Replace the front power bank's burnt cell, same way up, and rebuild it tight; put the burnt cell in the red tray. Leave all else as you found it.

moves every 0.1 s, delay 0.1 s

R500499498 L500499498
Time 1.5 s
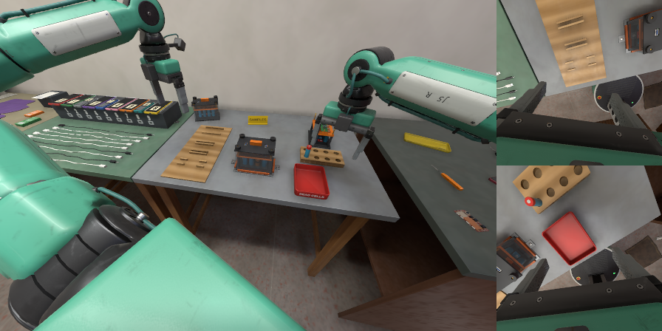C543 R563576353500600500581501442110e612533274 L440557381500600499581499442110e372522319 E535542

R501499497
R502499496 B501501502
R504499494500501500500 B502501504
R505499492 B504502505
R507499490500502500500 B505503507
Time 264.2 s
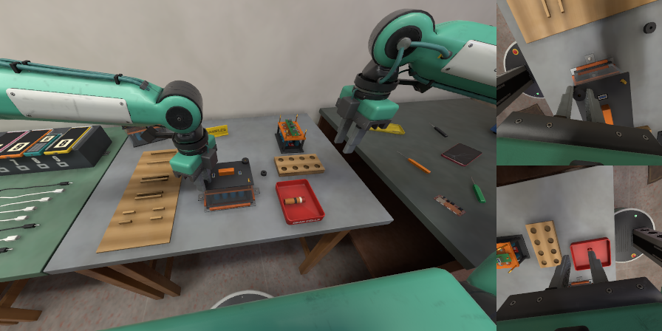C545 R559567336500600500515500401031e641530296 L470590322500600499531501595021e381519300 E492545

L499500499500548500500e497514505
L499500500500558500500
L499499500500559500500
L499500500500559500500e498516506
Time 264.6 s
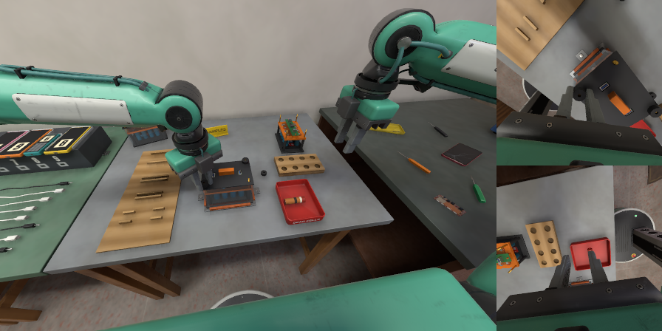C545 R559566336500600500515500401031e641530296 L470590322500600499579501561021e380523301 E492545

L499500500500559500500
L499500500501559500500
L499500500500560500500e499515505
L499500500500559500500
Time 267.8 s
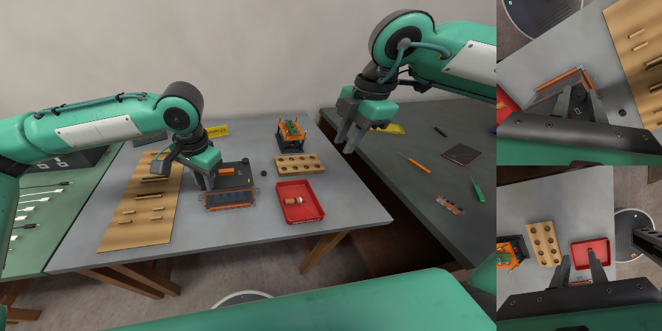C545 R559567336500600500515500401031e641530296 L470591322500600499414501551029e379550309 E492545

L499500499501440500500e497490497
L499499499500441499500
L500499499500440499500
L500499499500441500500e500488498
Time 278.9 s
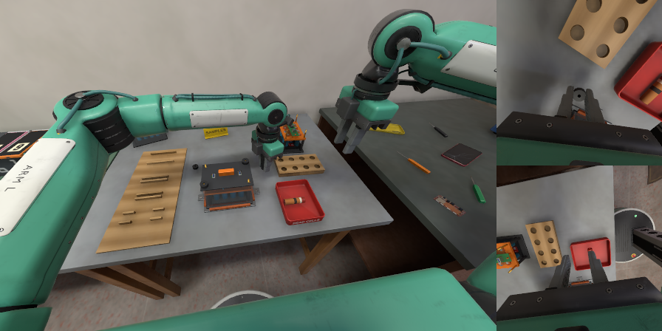C545 R559567336500600500515500401031e640530296 L513605354500600500555500417020e425543325 E492545

L497460494500447499500e499472493
L494466488500447500500e495474492
L489475478500447500500e489476491
L485483469500447499500e481477489
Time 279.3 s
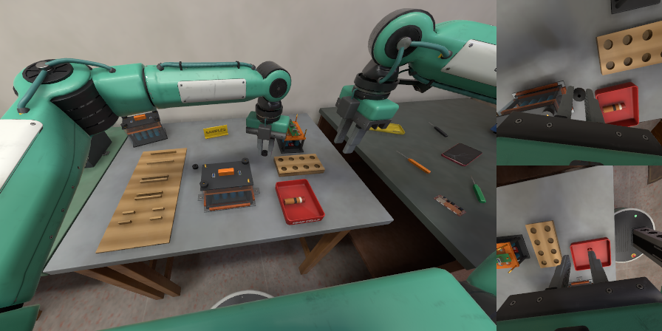C545 R559567336500600500515500401031e640530296 L512589352500600500598500480020e424530322 E492545

L481487463500446499500e477475486
L480490461499446499500e478474484
L481491462499449500500e481474483
L483492465499454500500e484477484
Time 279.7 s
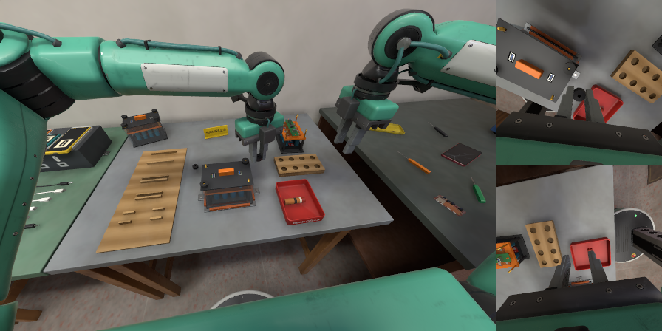C545 R559567336500600500515500401031e641530296 L505583338500600500583499556020e414518315 E492545

L487494474500465500500e488482487
L492496484500478500500e493489491
L496498492499489500500
hold
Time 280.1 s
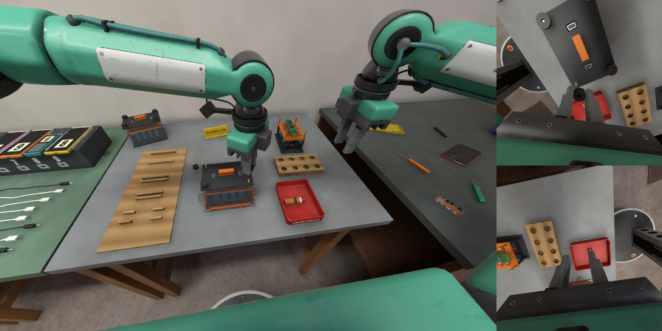C545 R559567336500600500515500401031e641530296 L499580327500600500543500590020e409510309 E492545

L499499499
hold
L499500498
L499506498501500500500
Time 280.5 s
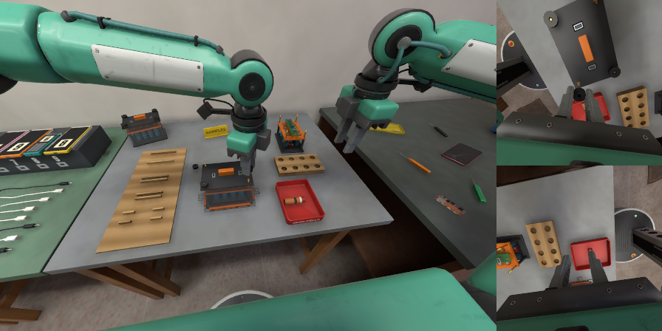C545 R559566336500600500514500401031e640530296 L499580326500600499540501592020e409509309 E492545

L499512498
L499514498
L499513498
L499510499
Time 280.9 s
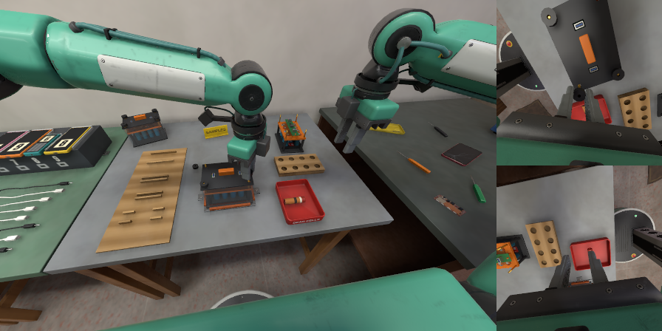C545 R559566336500600500515500401031e640530296 L499584326500600500540500592020e409511310 E492545

L499508499
L499507499
L499506499500504500500
L499504499500525500500
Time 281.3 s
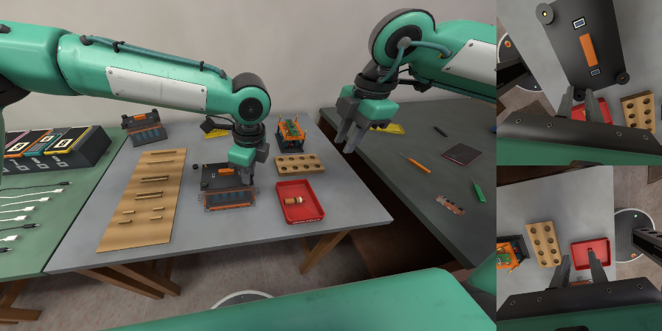C545 R559566336500600500515500401031e640530296 L499589326500600500540500592020e409513311 E492545

L499501499500547500500e496517508
L499500499500558500500
L499500499500560500500
L499500499500560500500e498521508
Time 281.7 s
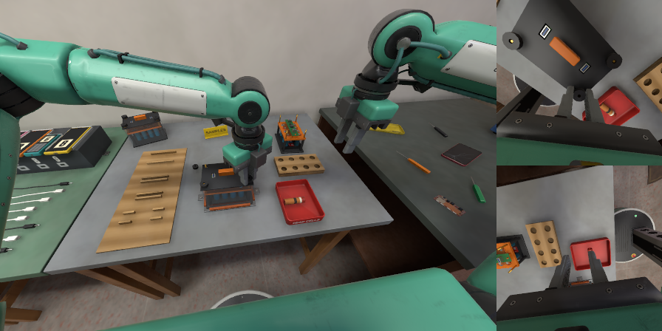C545 R559567336500600500515500401031e640530296 L499590326500600500584500555019e408519314 E492545

L499500499500560500500
L499500499501561500500e499518506
L499500499501560500500
L499500498500560501500
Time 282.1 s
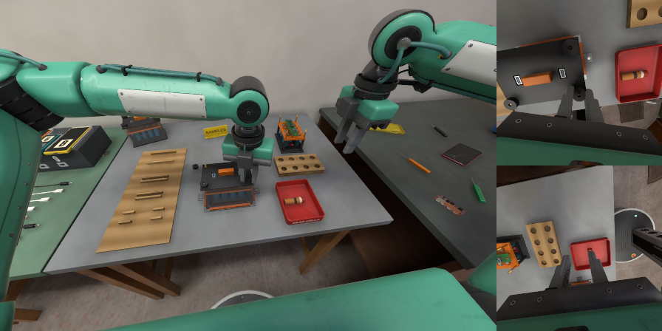C545 R559567336500600500514500401031e640530296 L499590326501600500595499468019e406527317 E492545

L499500499500560501500e500517506
L499500499500559500500
L499500499501560500500e500514504
L498500499501560500500
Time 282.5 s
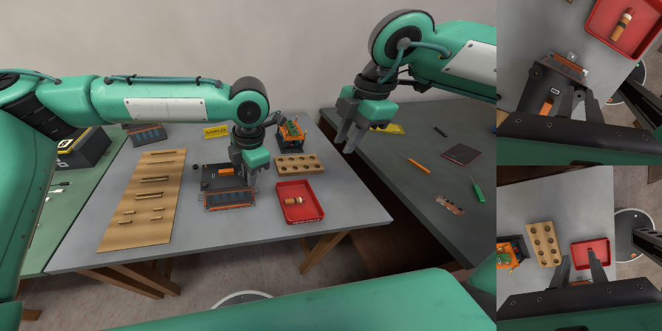C545 R559567336500600500515500401031e640530296 L499590326500600499535499406019e406535319 E492545

L498500499501560501500
L498500499501560501500e501513503
L498500499501560500500
L498500499501559500500
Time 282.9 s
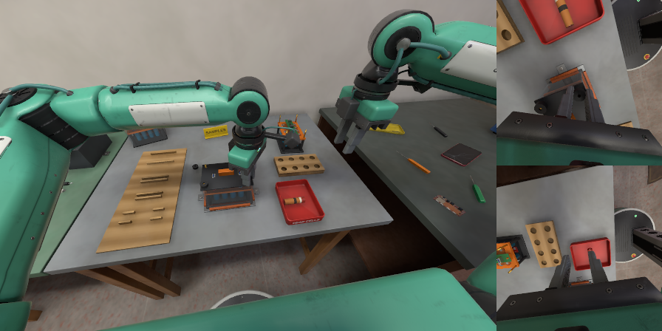C545 R559567336500600500514500401031e640530296 L499590326500600499447499415019e406540321 E492545

L498500499501559500500e500510502
L498500499501560500500
L498500499501560500500
L498500499501560500500
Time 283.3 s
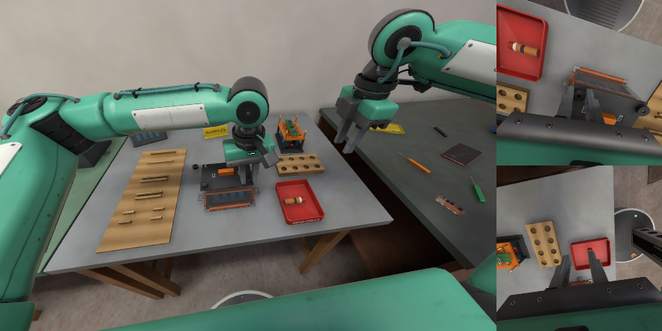C545 R559567336500600500515500401031e640530296 L499590326500600499401500487019e407545322 E492545

L498500499501559500500e500508501
L498500499501560500500
L498500499501555501500
L498500499500534501500
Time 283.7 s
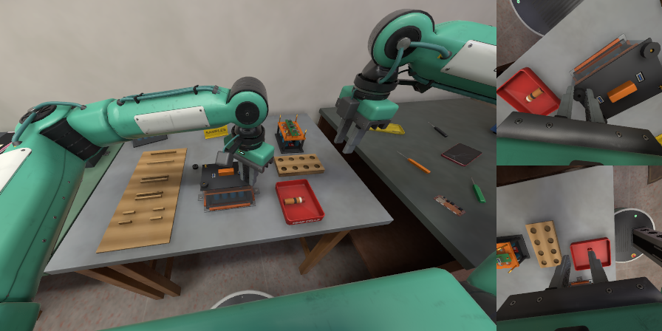C545 R559567336500600500515500401031e640530296 L499590326500600500429500570019e407549322 E492545

L498500499500513500500
hold
hold
L498500499500500500510
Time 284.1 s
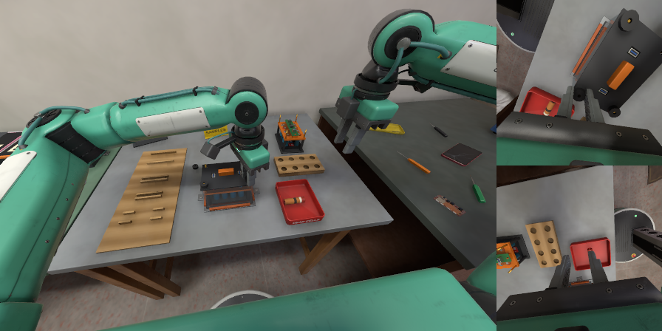C545 R559567336500600500515500401031e640530296 L499590326500600500454500589019e407551323 E492545

hold
L499500499
hold
L500499498501495500500
